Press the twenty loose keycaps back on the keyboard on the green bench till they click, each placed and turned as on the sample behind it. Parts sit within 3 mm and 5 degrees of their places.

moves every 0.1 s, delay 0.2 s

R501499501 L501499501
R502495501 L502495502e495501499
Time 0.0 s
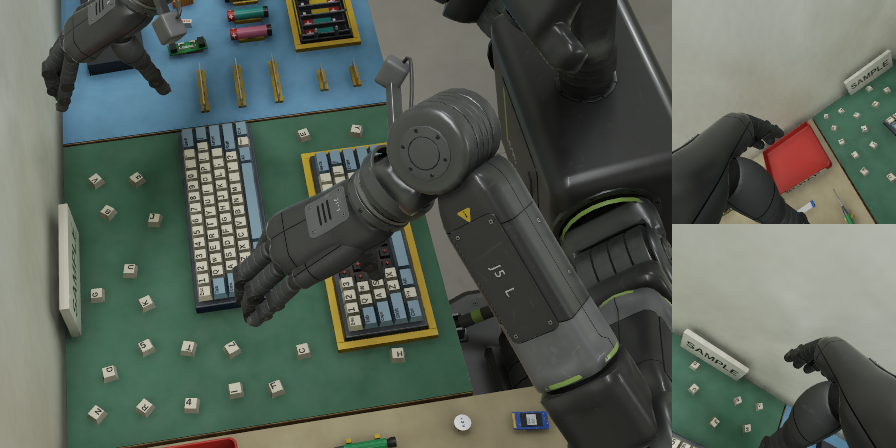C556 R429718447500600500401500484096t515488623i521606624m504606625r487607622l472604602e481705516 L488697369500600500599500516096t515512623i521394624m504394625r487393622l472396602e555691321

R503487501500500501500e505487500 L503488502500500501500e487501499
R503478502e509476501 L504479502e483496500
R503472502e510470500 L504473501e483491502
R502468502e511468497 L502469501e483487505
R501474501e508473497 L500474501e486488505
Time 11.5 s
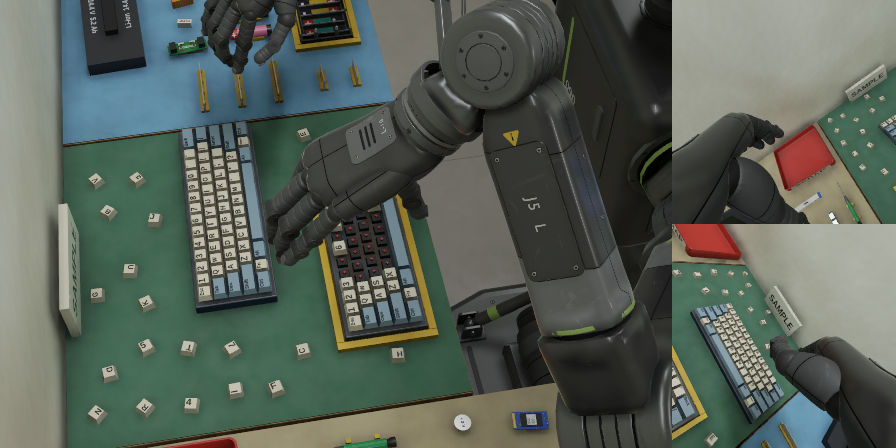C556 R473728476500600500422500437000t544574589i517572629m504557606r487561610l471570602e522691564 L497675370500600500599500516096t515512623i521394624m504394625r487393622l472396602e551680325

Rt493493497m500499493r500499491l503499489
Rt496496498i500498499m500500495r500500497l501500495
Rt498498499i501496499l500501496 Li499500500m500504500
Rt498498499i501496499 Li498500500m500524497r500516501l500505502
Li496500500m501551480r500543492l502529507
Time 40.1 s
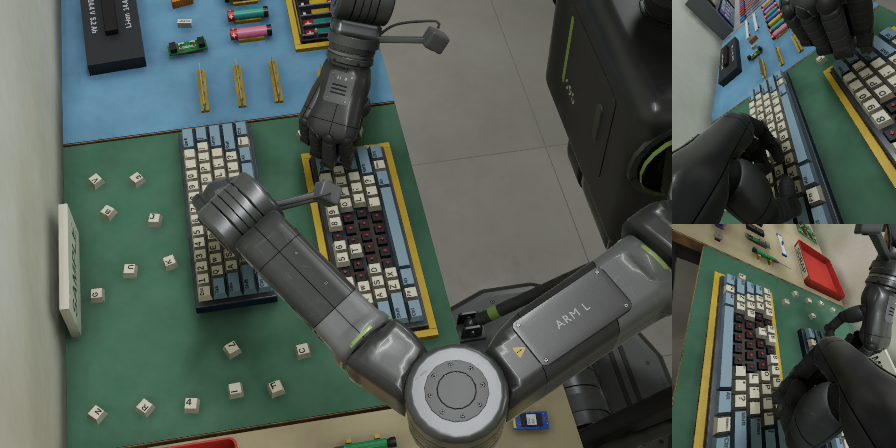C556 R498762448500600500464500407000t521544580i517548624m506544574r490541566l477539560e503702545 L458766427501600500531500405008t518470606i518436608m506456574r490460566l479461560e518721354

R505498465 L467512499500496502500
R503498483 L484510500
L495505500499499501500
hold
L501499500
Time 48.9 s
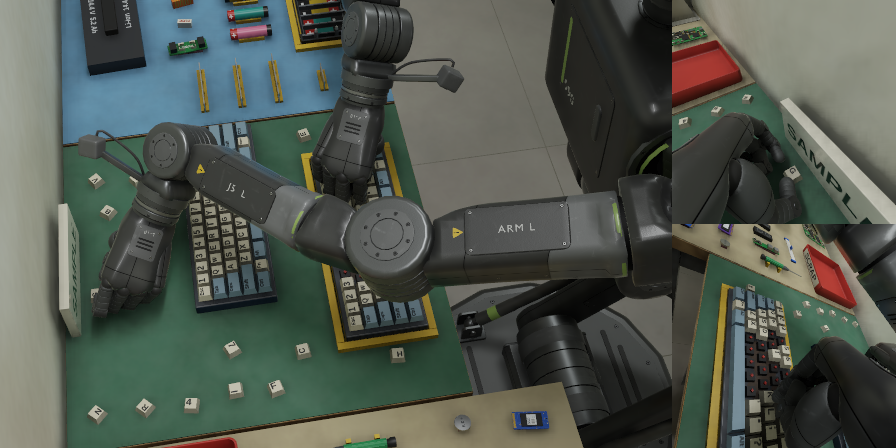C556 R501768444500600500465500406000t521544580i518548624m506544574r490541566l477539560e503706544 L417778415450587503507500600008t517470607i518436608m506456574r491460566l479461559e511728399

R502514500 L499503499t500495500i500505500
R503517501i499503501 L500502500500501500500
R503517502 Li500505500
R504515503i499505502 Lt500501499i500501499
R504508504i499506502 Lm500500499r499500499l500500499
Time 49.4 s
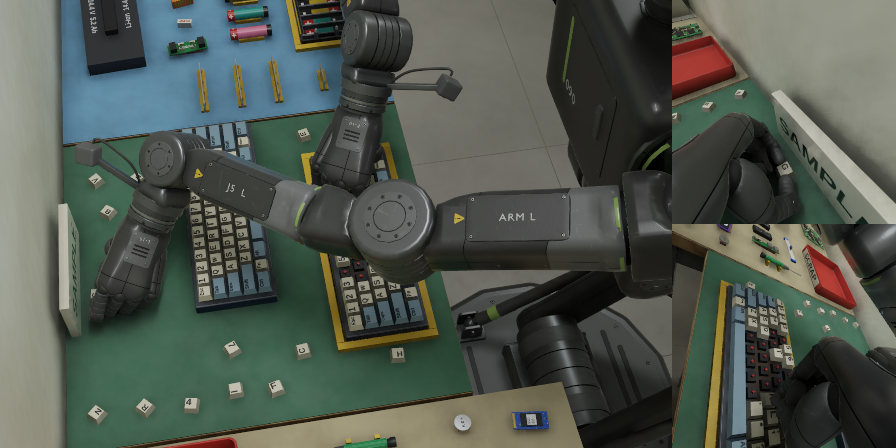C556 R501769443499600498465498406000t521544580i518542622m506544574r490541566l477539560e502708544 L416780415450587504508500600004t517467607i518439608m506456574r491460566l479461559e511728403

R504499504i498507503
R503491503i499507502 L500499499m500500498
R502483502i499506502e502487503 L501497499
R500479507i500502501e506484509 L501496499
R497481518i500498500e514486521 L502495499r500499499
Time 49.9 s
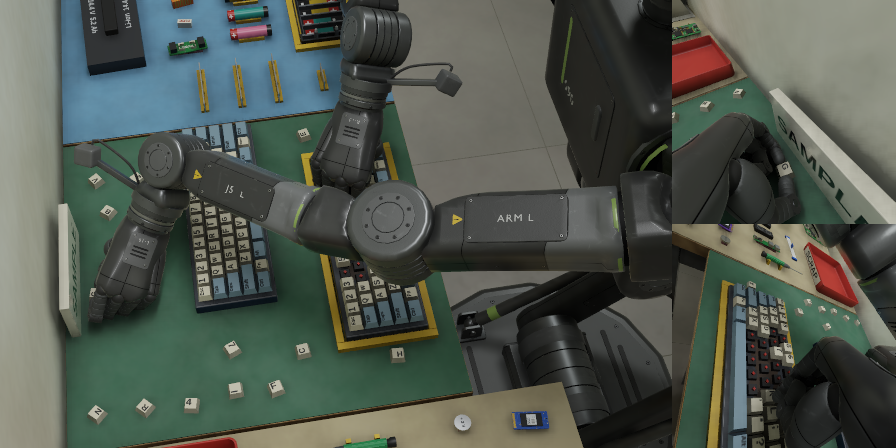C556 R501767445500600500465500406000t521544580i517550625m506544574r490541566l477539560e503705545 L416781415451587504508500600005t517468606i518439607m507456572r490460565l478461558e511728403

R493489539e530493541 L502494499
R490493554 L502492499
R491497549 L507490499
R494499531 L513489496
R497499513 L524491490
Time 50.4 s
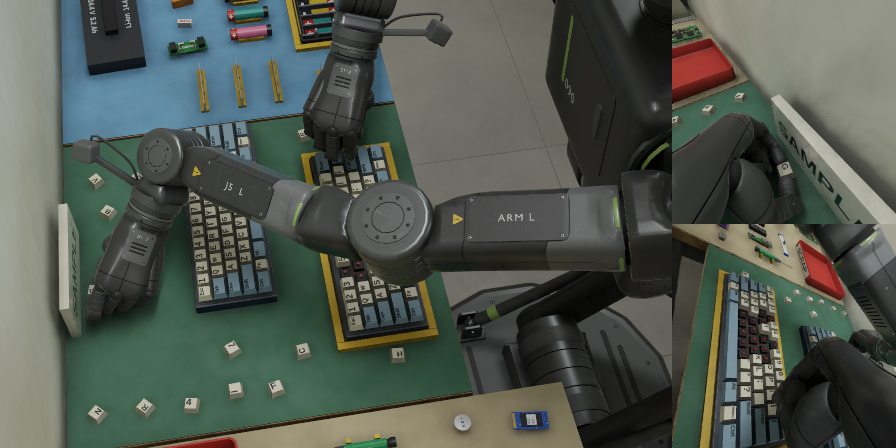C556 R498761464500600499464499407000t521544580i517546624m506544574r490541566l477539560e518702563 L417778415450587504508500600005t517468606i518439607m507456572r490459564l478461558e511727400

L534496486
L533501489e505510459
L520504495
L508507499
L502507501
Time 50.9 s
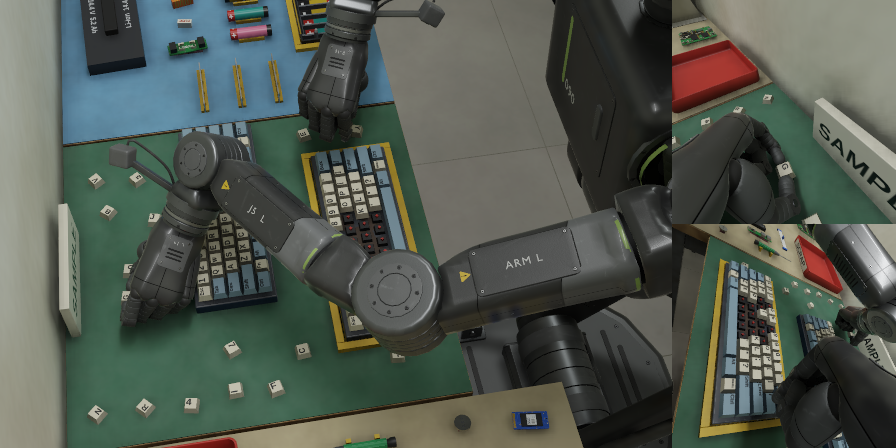C556 R497761467500600500465500406000t521544580i517546624m506544574r490541566l477539560e521703566 L429777410450587504508500600005t517468606i518439607m507456572r490459564l478461558e512732381

L501507499
L501506499
hold
L501501500
L501500500
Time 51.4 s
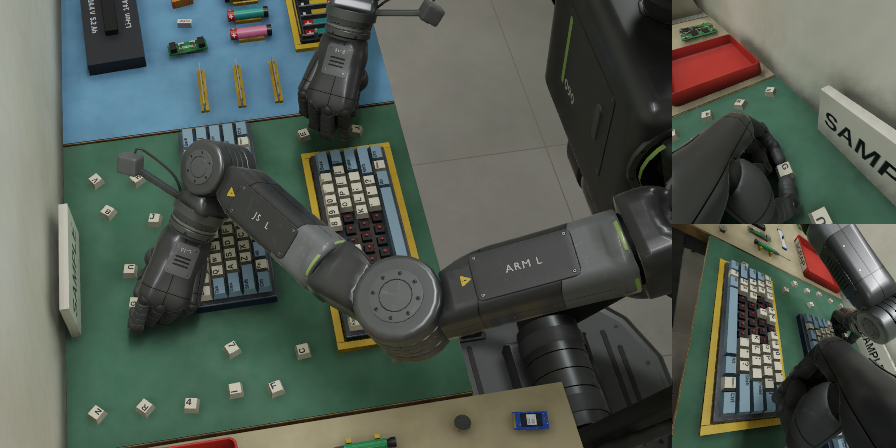C556 R497761467500600500465500406000t521544580i517546624m506544574r490541566l477539560e521703566 L429780411450587504508500600005t517468606i518439607m507456572r490459564l478461558e513733381

Li500499500
L501499499t500501500
Lt500502500i500498500
L501496499t500503500i499496500m500500501r500500501
L501494499l500500501
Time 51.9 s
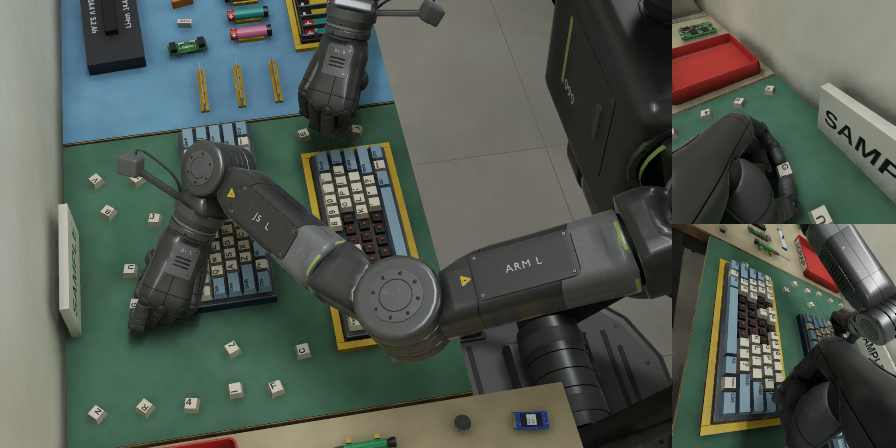C556 R497761467500600500465500406000t521544580i517546624m506544574r490541566l477539560e521703566 L429781411450587504508500600006t517469606i518438607m507456572r490459564l478461558e513733381

L501490499t500502500m500500502r500500502
L501487499500501500500t500500501i500500501
L501484499500508498500t500499500i500501500l501500500
L500483498499518494500m500500499r500500499
L500485496497530490500i500501499m499500500r500501500e503485468
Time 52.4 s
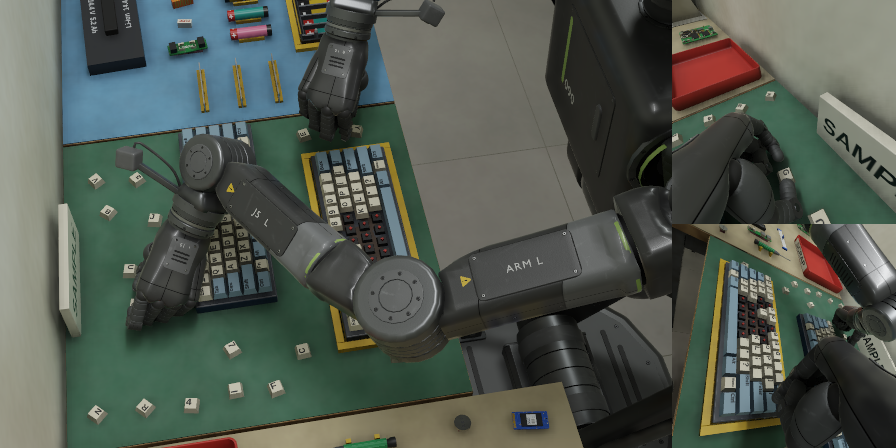C556 R497761467500600500465500406000t521544580i517546624m506544574r490541566l477539560e521703566 L429776411451587506512500599010t518471607i517435608m507456574r490459566l478461559e512731379

L499487496495540487500m500500499r500500499e505483464
L499492497493545487500i500501500m500500501r500500501e507485467
L498495499491546488500m500500499r500500499e506487475
L499497500489546489500r500500499l500500499e505488481
R501500500 L500499500487547491500m500500501r500500501l500500501
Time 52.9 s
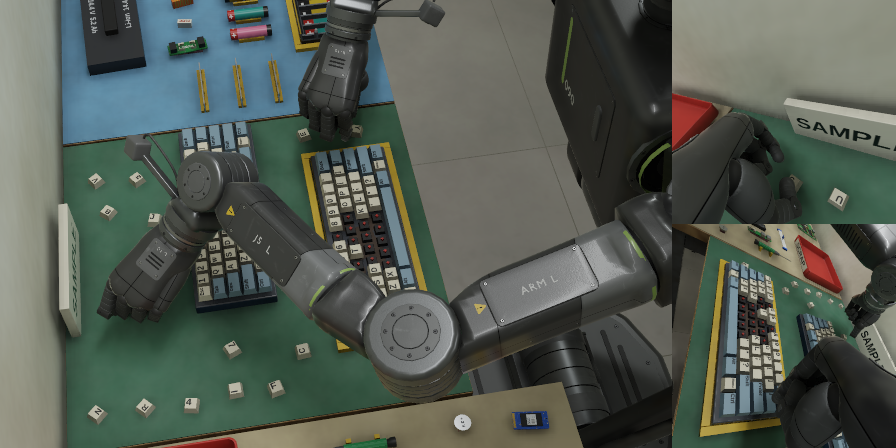C556 R497761467500600500465500406000t521544580i517546624m506544574r490541566l477539560e522703566 L429771410480596519571501571008t518470606i518436608m506457573r490460566l479461559e514724364

L499498500487546494500r500500501l500500501
L500499500486544496500
L501498500488535498500e501492496
L501498500492523499500
L501499500496512500500
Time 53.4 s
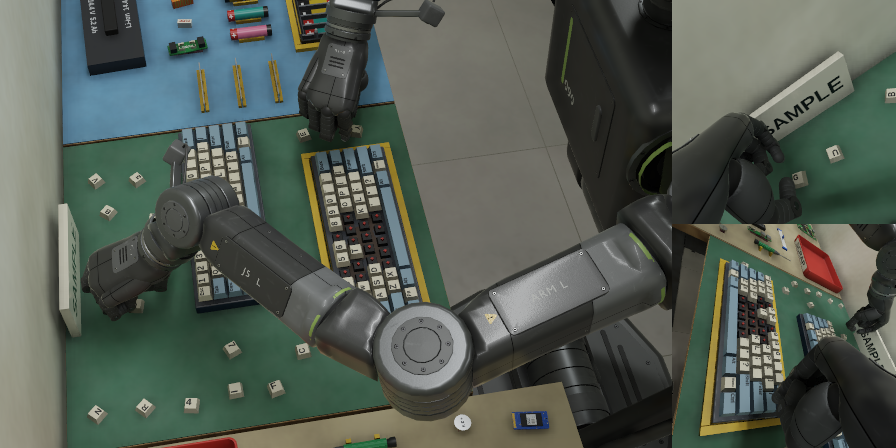C556 R497761467500600500465500406000t521544580i517546624m506544574r490541566l477539560e522703566 L429771410500600503600500503008t517470606i518436608m506457574r490460566l479461560e516720359

hold
hold
hold
R500499506 L501506499501499500500
R499499514 L501513499500498500500
R498499518500501500500 L501518500500497500500
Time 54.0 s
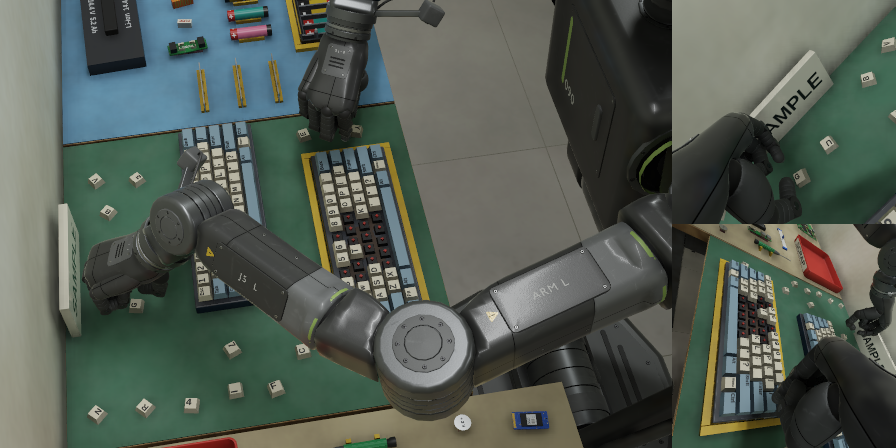C556 R497761467500600500465500406000t521544580i517546624m506544574r490541566l477539560e522703566 L429771410500600500600500492008t517470606i518436608m506457574r490460566l479461560e516720359

R498499517 L501516501
R499499510 L501513499
R500499503 L501509498t500498500i500503500
L501504498t500495500i501505500
L501502499
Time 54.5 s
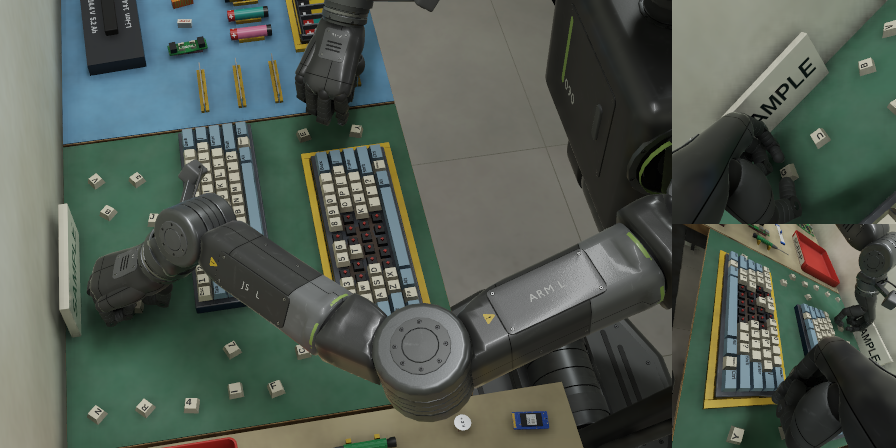C556 R496761475500600500464500407000t521544580i517546624m506544574r490541566l477539560e529704571 L429779411500600500600500495008t517470606i518436608m506457574r490460566l479461560e516724360

Li501505500
Lt500502500i500501500
Li500501499m500500499r500500499l500500499
Lt500501499m500500498
Lt500499499i500501499r500500498
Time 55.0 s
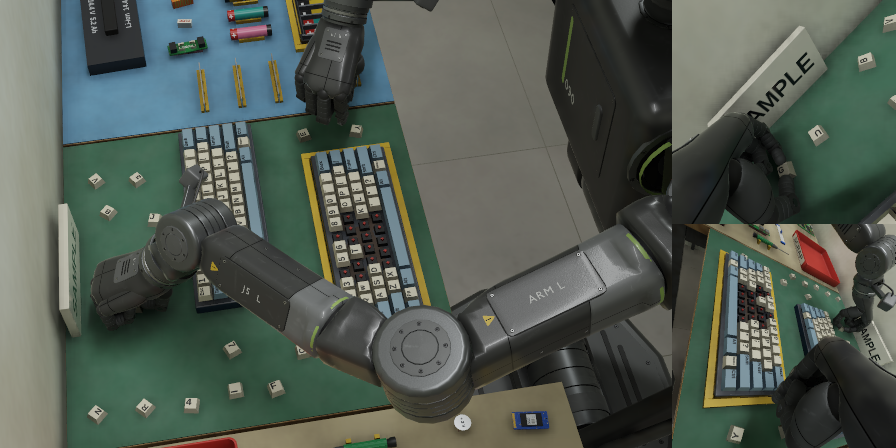C556 R496761475500600500464500407000t521544580i517546624m506544574r490541566l477539560e528704571 L429780410500600500600500495004t517468607i518440608m506457574r490460566l479461560e516724360

L501498499l501500499
L501497499t500499500
L501495499
L501490500
L502484500
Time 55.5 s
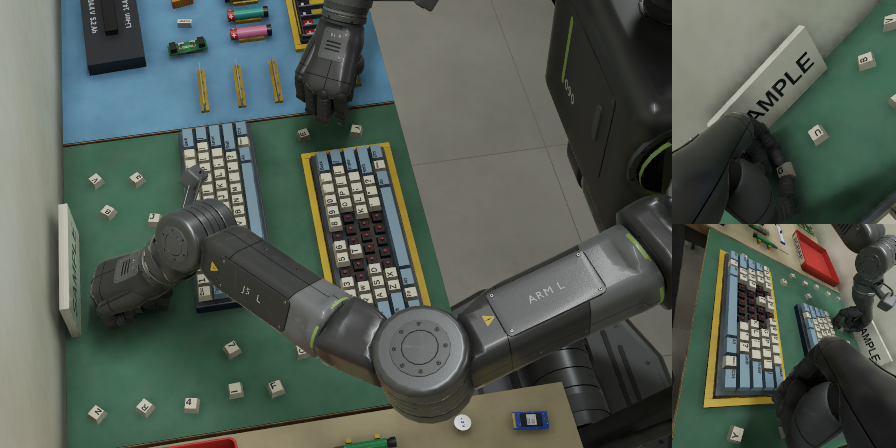C556 R496761475500600500464500407000t521544580i517546624m506544574r490541566l477539560e528704571 L429780410500600500600500495004t517468606i518441608m506457572r490460564l479461558e516724360

L509476502500499500500e501486492
L521471504500498500500
L542473510500497500500
L560479515500495500500
L571488518500495500500e513496478
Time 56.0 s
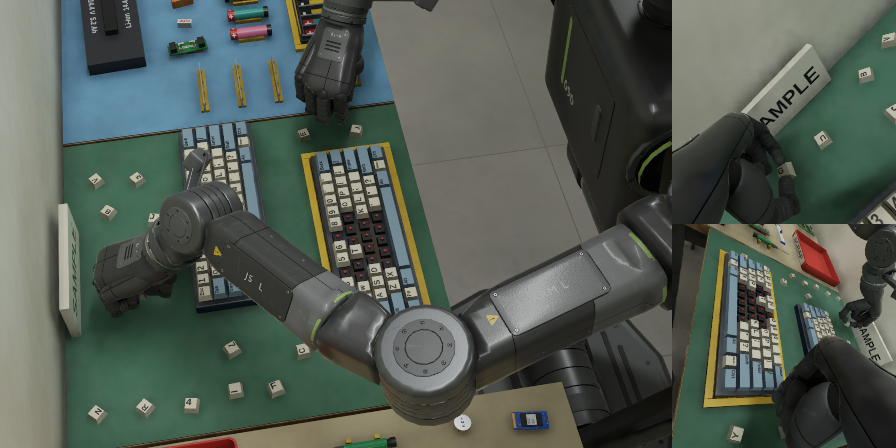C556 R496762475500600500464500407000t521544580i517546624m506544574r490541566l477539560e528704571 L435770412500600500600500497004t517468606i518441608m506457572r490460564l479461558e517719354

L574495519500494500500e511500483
L575500519500494499500e507502490
L576501519500494499500e503505497
L574500519500495499500e498505504
L574500519500495499500e494508511
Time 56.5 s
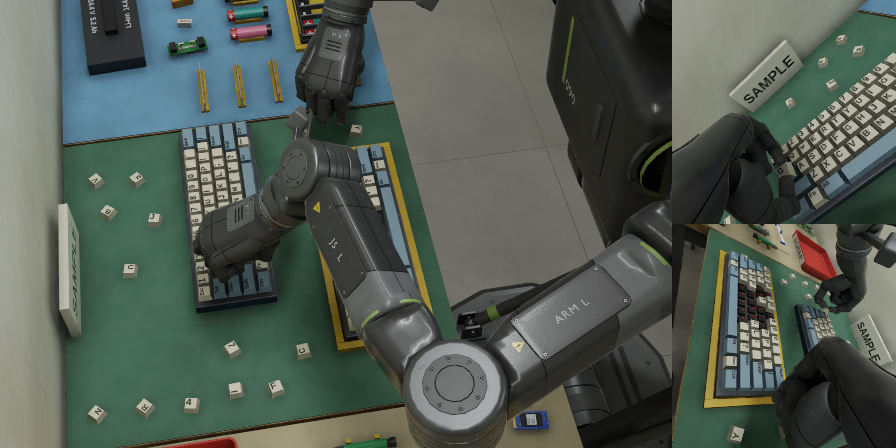C556 R496761475500600500464500407000t521544580i517546624m506544574r490541566l477539560e528704571 L470766420499600500600501507004t517468606i518441608m506457572r490460564l479461558e522719347

L568503517500495499500e491510517
L556504514500496499500e489505520
L535506509e491498516
L515506504500499499500e495496509
L504504501e498497503
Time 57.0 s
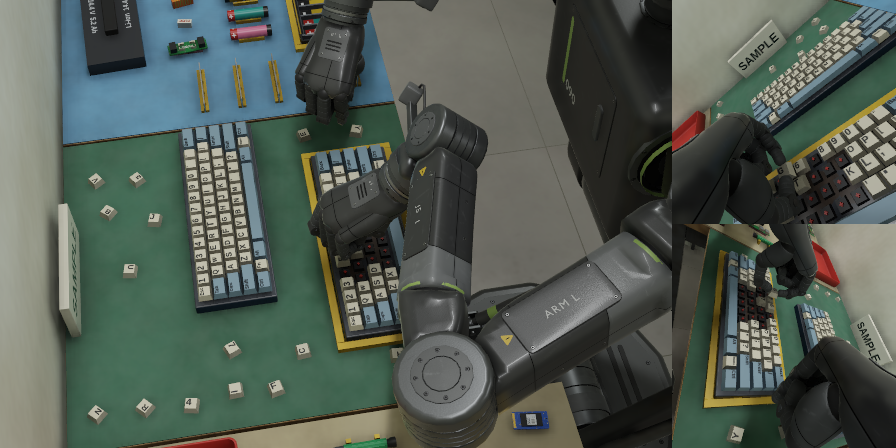C556 R496762475500600500464500407000t521544580i517546624m506544574r490541566l477539560e528704571 L503767428499600500599501515004t517468606i518441608m506457572r490460564l479461558e518721353

L502502500500500499500e499498502
hold
hold
hold
L501504499
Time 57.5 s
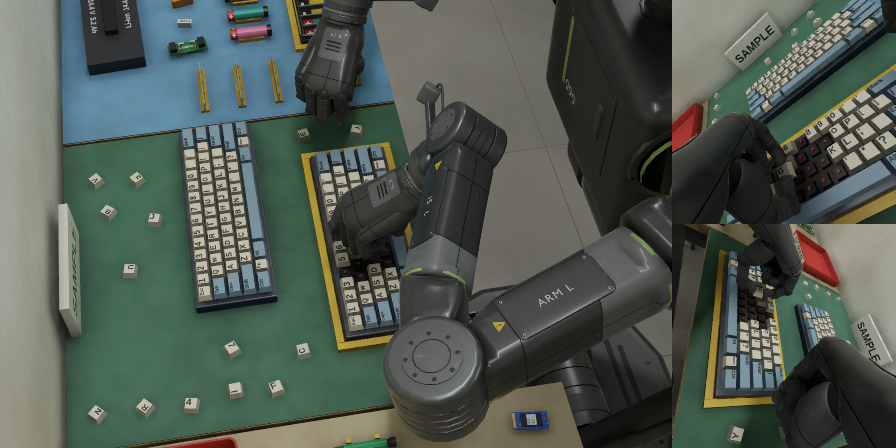C556 R496761475500600500464500407000t521544580i517546624m506544574r490541566l477539560e528704571 L504769429500600500599500515004t517468606i518441608m506457572r490460564l479461558e518720354

L501509499500499500500
L501510499
L501507499
L501504499
L501502499i500501500
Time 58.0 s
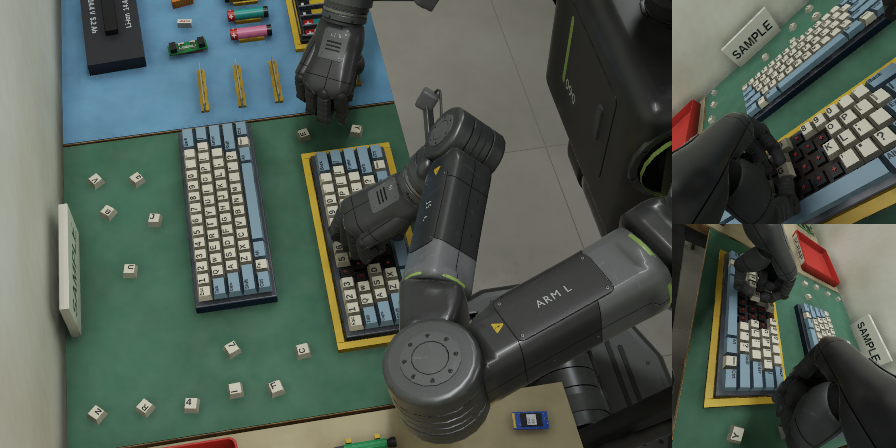C556 R496761475500600500464500407000t521544580i517546624m506544574r490541566l477539560e528704571 L504773429500600500599500516004t517468606i518441608m506457572r490460564l479461558e518722354

L500501499
Lt500501500i500499500
Lt500502500i500498500
L501498499t500503501i500497500
L501496499t500503500i500497500
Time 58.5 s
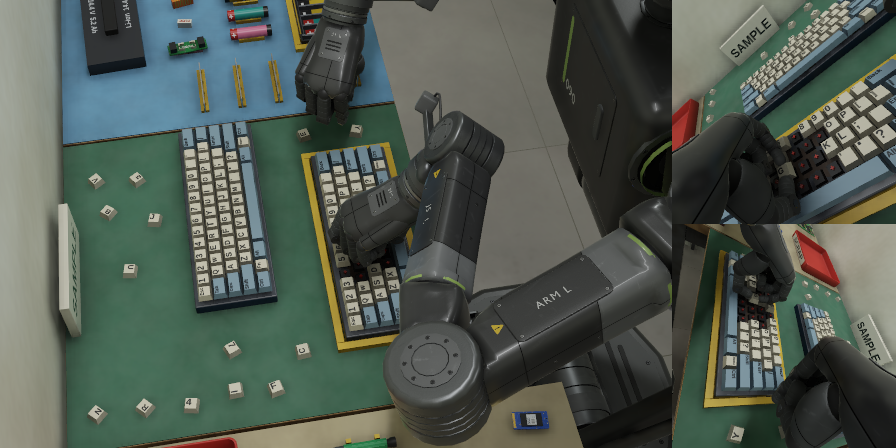C556 R496761475500600500464500407000t521544580i517546624m506544574r490541566l477539560e528704571 L504774429500600500599500516005t517469606i518440608m506457572r490460564l479461558e518723354

L501494499t500501500
L500492499t500499500i499498500m500500501r500500501l500500501
L496489496501498500500t500498500
L480487484501492500500m500500502r500500502
L462487471502486501500l500500501e510488478
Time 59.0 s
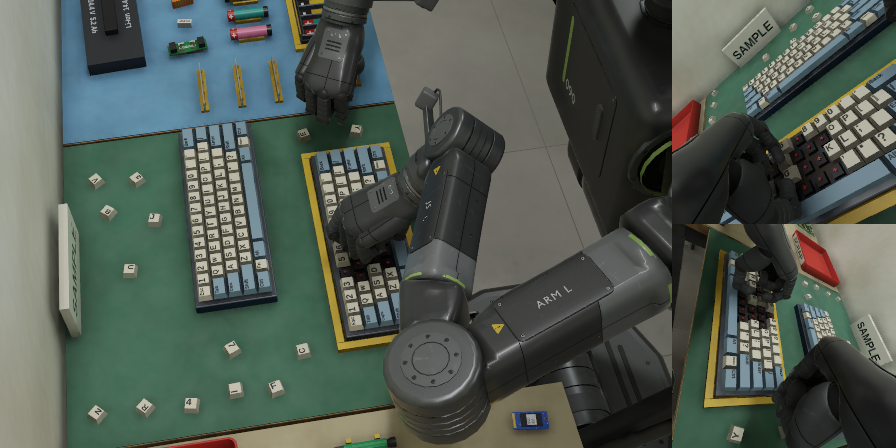C556 R496761475500600500464500407000t521544580i517546624m506544574r490541566l477539560e528704571 L504771428500600500599500517009t517470607i518436608m506457573r490460565l479461559e518722354

L448490460503481501500e514490474
R501499498 L440493454504479502500e514493478
R502498493 L436496452504477502500e511496484
R503499485 L436498452504477503500e506498492
R507499467e470492476 L436499453503476503500e501499499
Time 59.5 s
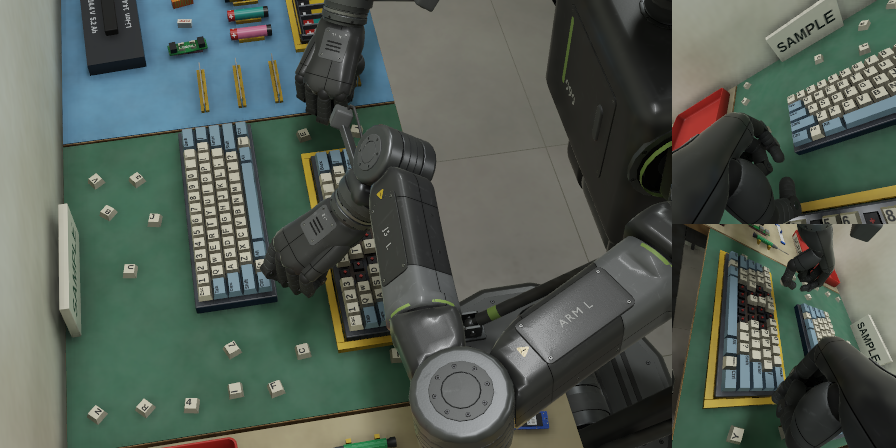C556 R496761474500600500464500407000t521544580i517546624m506544574r490541566l477539560e528704570 L477767410498600505588499547008t517470607i518436608m506457574r490460566l478461560e524717344

R511500449e455491460 L436499452503476503500e495500506
R513499437 L436499452503476504500e491500512
R513499435 L437500453502477504500e487501519
R514498437 L439501455502478505500e483501526
R514499443 L443504459501479504500e482502533
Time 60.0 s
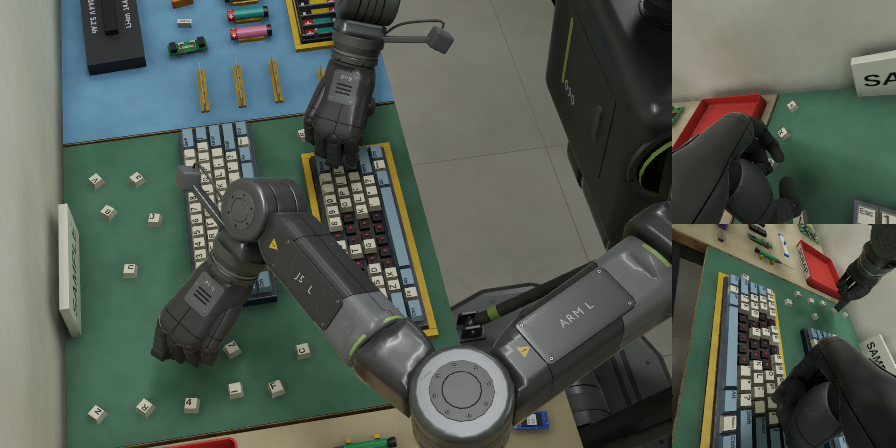C556 R500761449500600500464500407000t521544580i517546624m506544574r490541566l477539560e506700550 L444766387491599508562499579008t517470607i518436608m506457574r490460566l478461560e521717347

R510499457 L456508468501483504500e482503533
R506499474 L471512480500489503500
R504499489 L485511490499494502500
hold
hold
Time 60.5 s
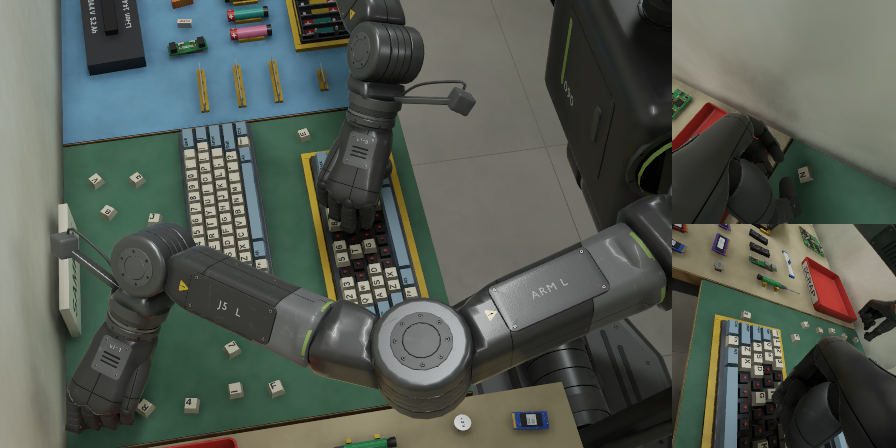C556 R503762430500600500464500407000t521544580i517546624m506544574r490541566l477539560e496701529 L423771372485599507540499592008t517470607i518436608m506457574r490460566l478461560e515719361

hold
hold
hold
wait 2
R501499501 L501498502
hold
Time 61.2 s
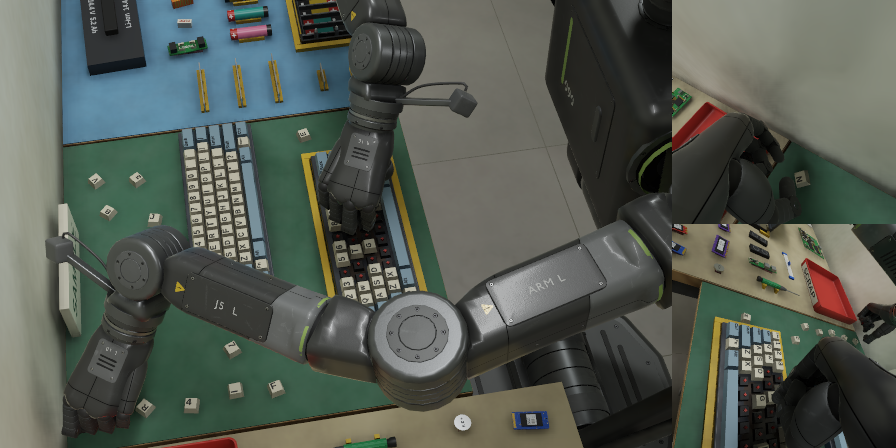C556 R504761430500600500464500407000t521544580i517546624m506544574r490541566l477539560e496701529 L423771372484599507540500592008t517470607i518436608m506457574r490460566l478461560e514719361

hold
hold
R501508500 L500506500
R501516500 L499513500
R501518500 L498519501500501500500
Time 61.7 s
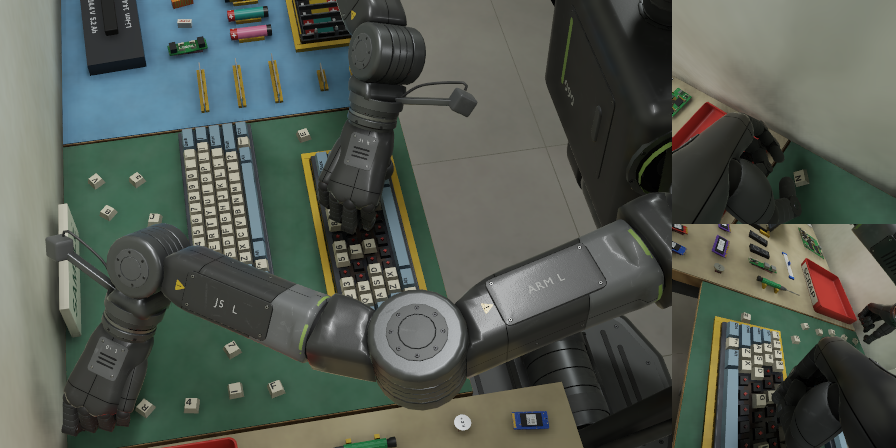C556 R503762430500600500464500407000t521544580i517546624m506544574r490541566l477539560e496701529 L423772373484599507540500592008t517470607i518436608m506457574r490460566l478461560e514719362

R501514501 L498517501
R501512501 L499513501
R501513500 L500508501t500497500i500503500
R502514500 L501504500t500495500i501505500
R502517502i500502501 L500502500
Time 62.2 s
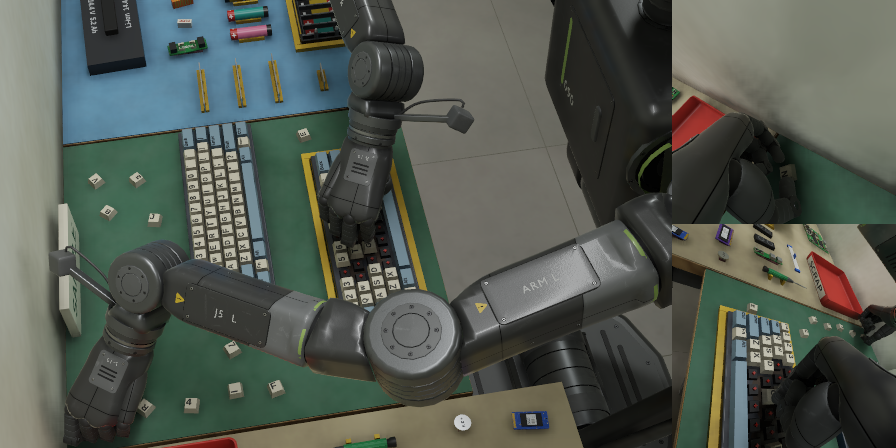C556 R503769430500600499464499407000t521544580i518544623m506544574r490541566l477539560e495707529 L422780373484599507541500591007t517469607i518436608m506457574r490460566l478461560e514723365

R503517503i499506502 Li501505500
R503515503i499507503 Lt500502499i500501499
R503508504i499507502 Lm500500499r500500499l500500499
R504499504i498509503 Lm500500498r500500498
R503490503i498510503 L501498500t501499500i500501500
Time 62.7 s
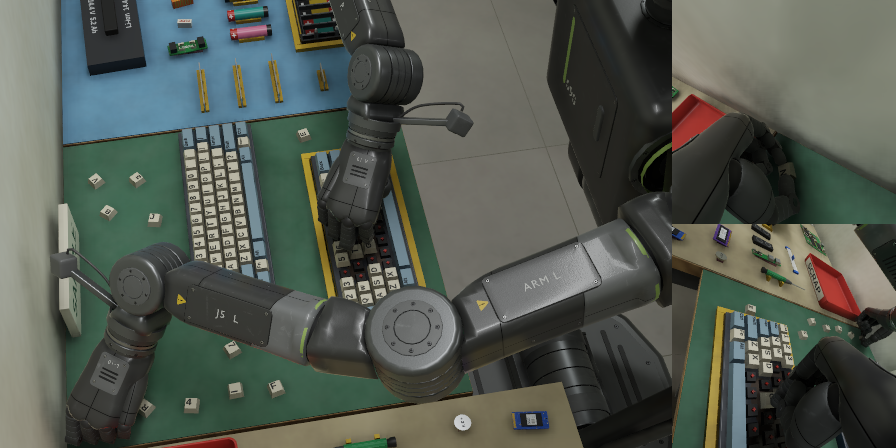C556 R503769429500600499464499407000t521543580i518542623m506544574r490541566l477539560e495707529 L422781373484599507541500591005t517468606i518440608m506457574r490460566l478461560e514724366

R502483502i498509503 Ll501499499
R501479506i499504501 L502495500t500499500
R499482515i500499500e507485517 L502494500
R494488533e516488536 L501490500
R490494551e528493555 L502484501500501500500
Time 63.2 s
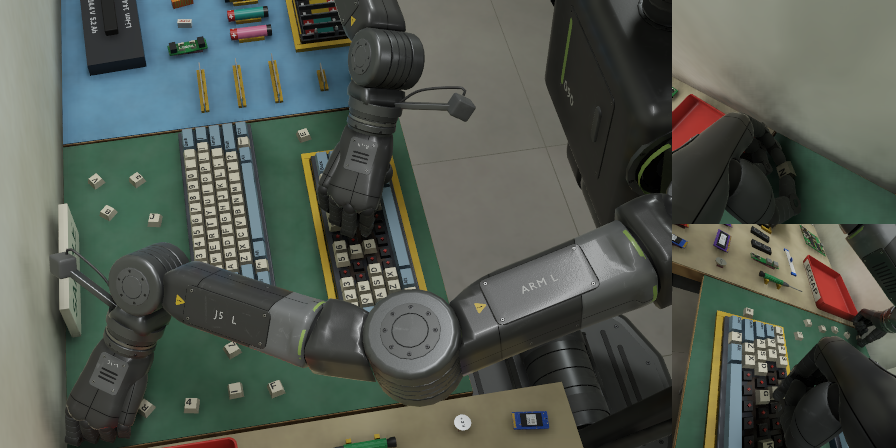C556 R503763433500600500464500407000t521544580i517549625m506544574r490541566l477539560e497702533 L422780373484599507541500591005t518468607i518440608m506457572r490460564l479460558e514723365

R488497563 L507476506500506500500
R489498564 L515471512500512500500
R491499558 L527475519500523500500e517489460
R491499549 L537482526500531500500
R493500540 L545489532501538500500
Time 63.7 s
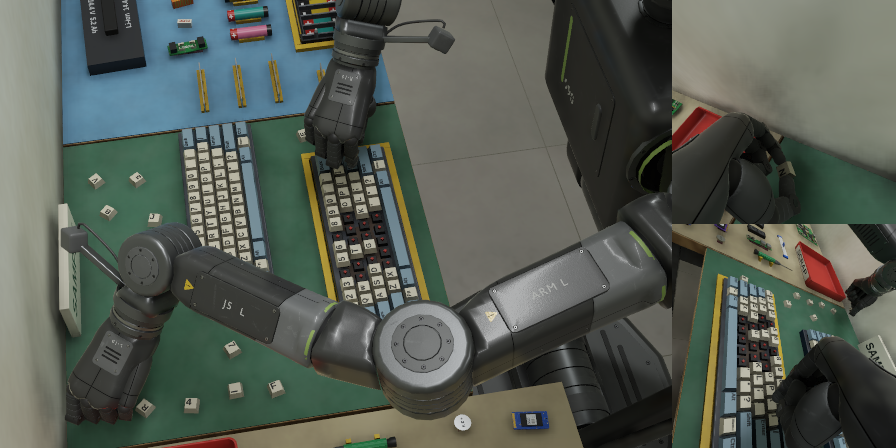C556 R498761462500600499464499407000t521544580i517548624m506544574r490541566l477539560e517702561 L427769378485598509555501583005t518468607i518440608m506457572r490460564l479460558e518718355

R495500528 L552494538501545499500
R497500517 L558498543500551499500e533498461
R498499507 L560500546500553499500
L560500547501553499500
L560500547501553499500
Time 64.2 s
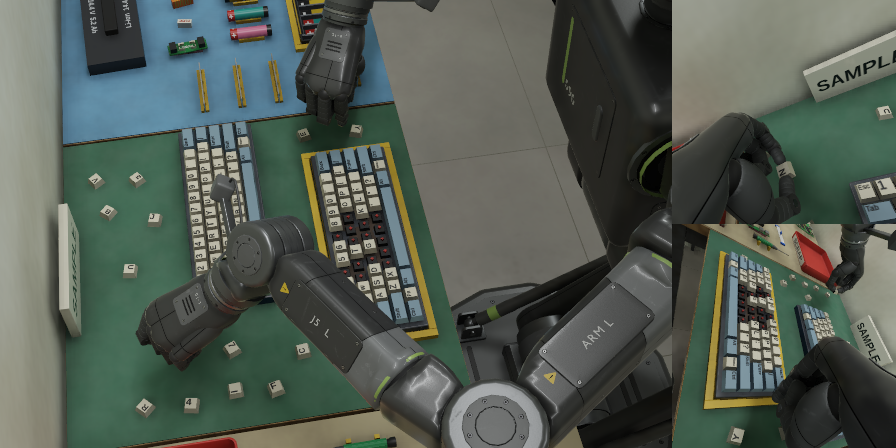C556 R496761475500600500464500407000t521544580i517548624m506544574r490541566l477539560e529704571 L454766397496599516598501519005t518468607i518440608m506457572r490460564l479460558e532717334

L561500548501554500500e512499490
L561500548501553500500e504497496
L561500549501554499500
L560499548501554499500
R501499500 L557500547501551499500
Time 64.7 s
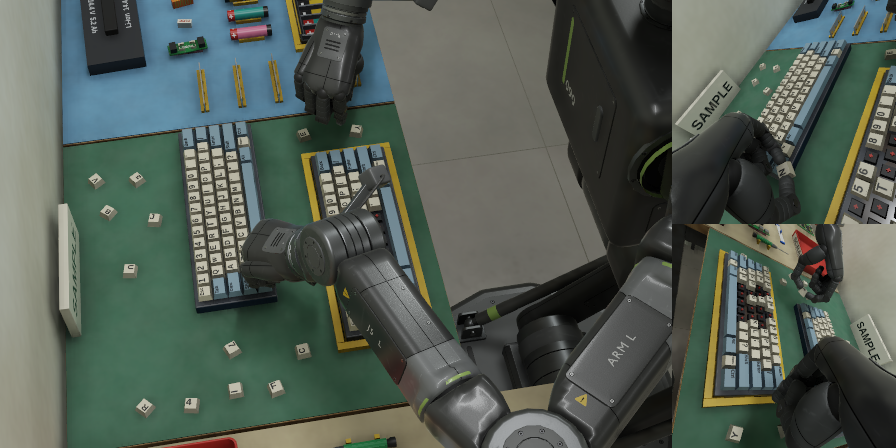C556 R496761475500600500464500407000t521544580i517548624m506544574r490541566l477539560e529704571 L485767420511599512575500434005t518468607i518440608m506457572r490460564l479460558e537717330

L551504541501545499500
L539507531501534499500
L523508518501520499500
L509506507500508500500
hold
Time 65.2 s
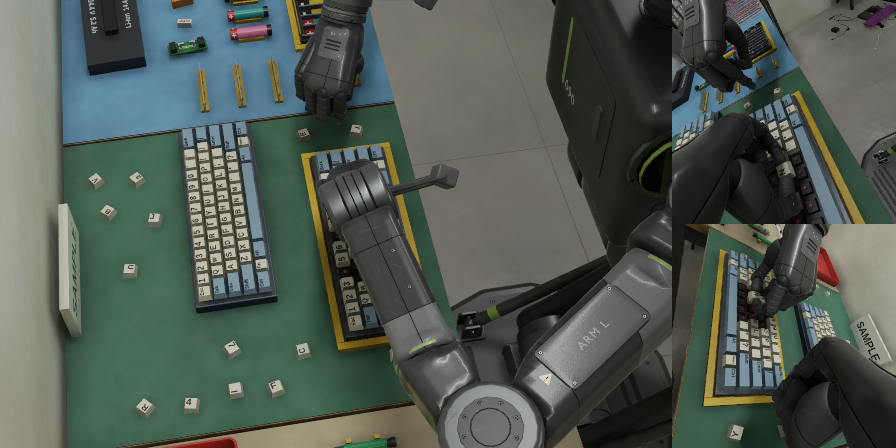C556 R496761475500600500464500407000t521544580i517548624m506544574r490541566l477539560e529704571 L508769437517599503517500401005t518468607i518440608m506457572r490460564l479460558e528721339

L501501500
hold
hold
hold
hold
R501499499 L501499499
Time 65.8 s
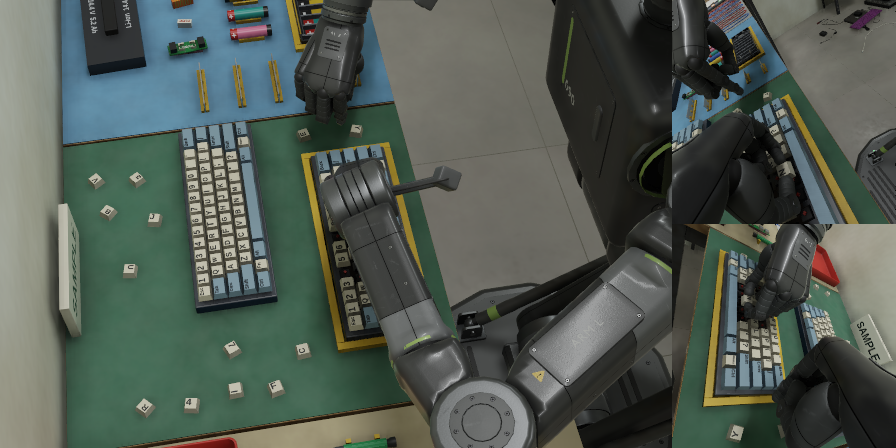C556 R496761475500600500464500407000t521544580i517548624m506544574r490541566l477539560e529704571 L508770437517599502516500401005t518468607i518440608m506457572r490460564l479460558e528722339

L501499498
hold
R501499499
hold
R501499499
hold
L500503499
L500508499e501501500
L501510499
L501508499
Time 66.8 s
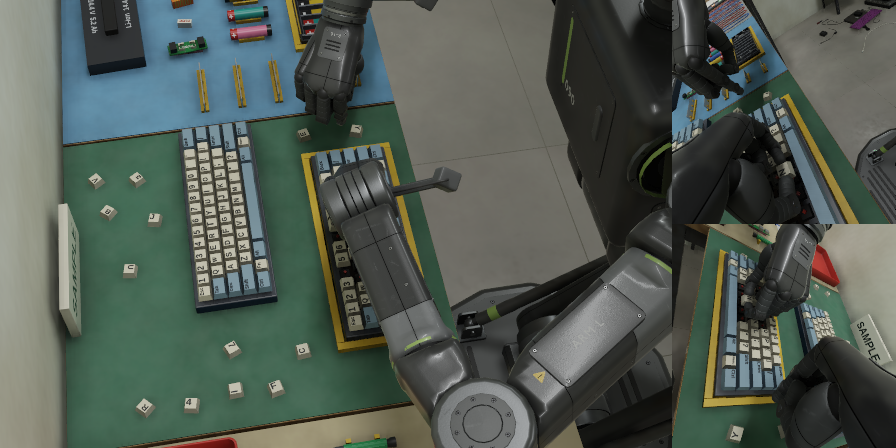C556 R496761475500600500464500407000t521544580i517548624m506544574r490541566l477539560e528704571 L508771437517599502516500401005t518468607i518440608m506457572r490460564l479460558e528722339

L501505499
L500502499
Li500501500
L501501499t500501500i500499500
L501500500
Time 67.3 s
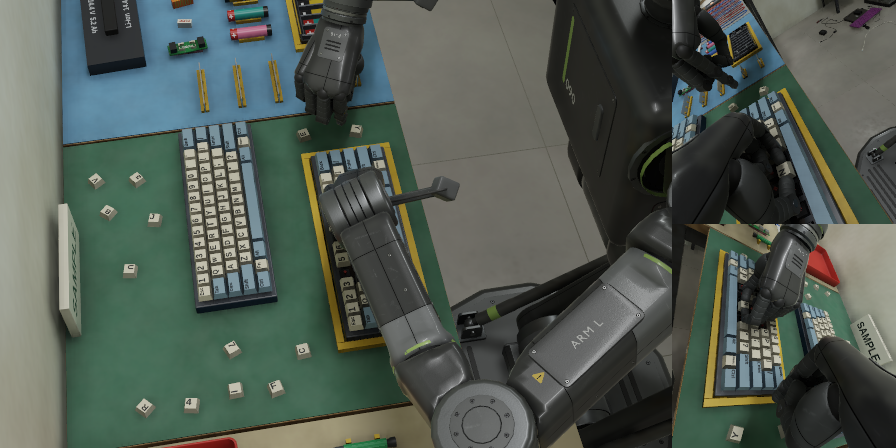C556 R496761475500600500464500407000t521544580i517548624m506544574r490541566l477539560e528704571 L508774437517599502516500401005t518468607i518440608m506457572r490460564l479460558e529723339

L501499500t500503500i500497500
L501497500t500503500i500496500
L501495499t500501500i500498500
L500491498t500499500i499499500m500500501r500500501
R501499499 L499488496l500500501
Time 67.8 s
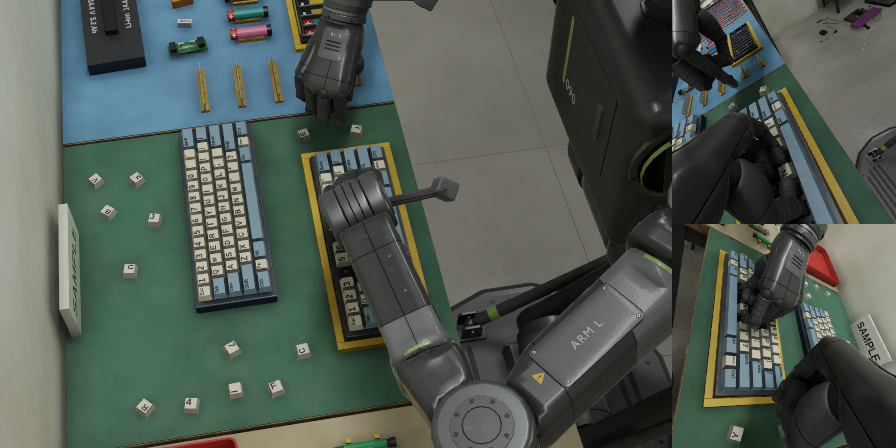C556 R496761475500600500464500407000t521544580i517548624m506544574r490541566l477539560e528704571 L508774437517599502516500401009t517471606i518437608m506457572r490460564l479460558e529723339

R503499492 L491486481500499502500
R507499483 L481486462500498504500m500500501r500500501l500501501
R513499464e469493475 L470488443499496506500
R519499444e452491456 L465491434499496507500e530491472
R523499432e443492440 L463496430498496508500e530494476
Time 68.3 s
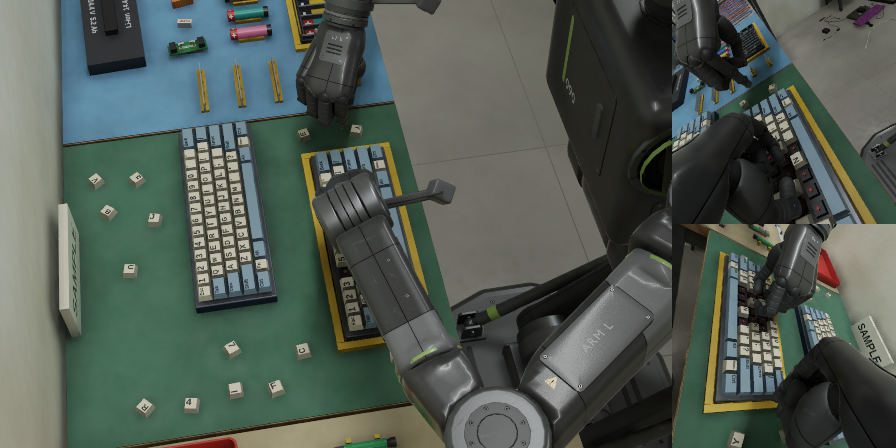C556 R497761471500600500464500407000t521544580i517548624m506544574r490541566l477539560e522702566 L502768427513599503518500402008t518470606i518436608m507457574r490460566l479461559e535720332

R523498431 L464502432498497508500e525497482
R519499446 L473509447498497506500
R514499465 L482513465498498504500
R507499485 L492510484
R503499496
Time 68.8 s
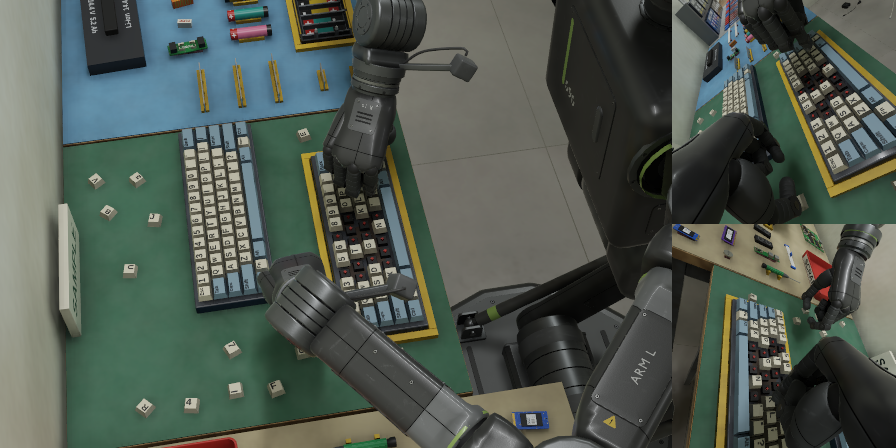C556 R506762440500600501464501407000t521544580i517548624m506544574r490541566l477539560e500701539 L484769396501600501524501403008t518470606i518436608m507457574r490460566l479461559e546719323

hold
hold
hold
hold
hold
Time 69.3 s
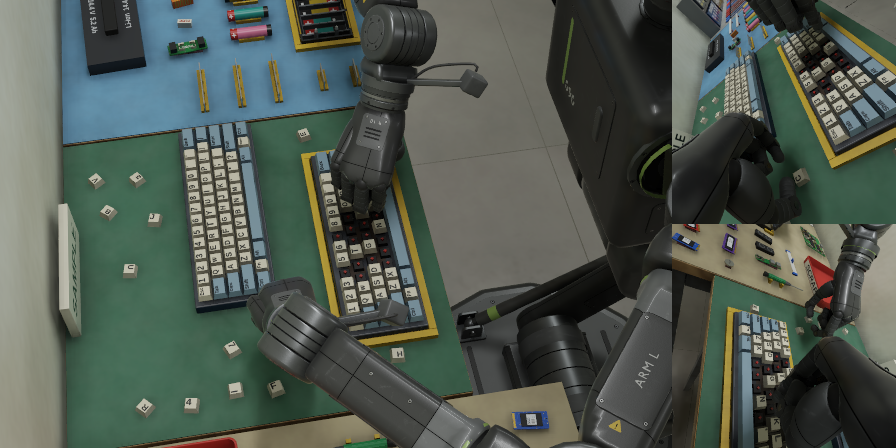C556 R507761437500600500464500407000t521544580i517548624m506544574r490541566l477539560e499701537 L483771393500600500524500403008t518470606i518436608m507457574r490460566l479461559e547720323

R501499502 L500499502
hold
R500499502
L501498501
hold
hold
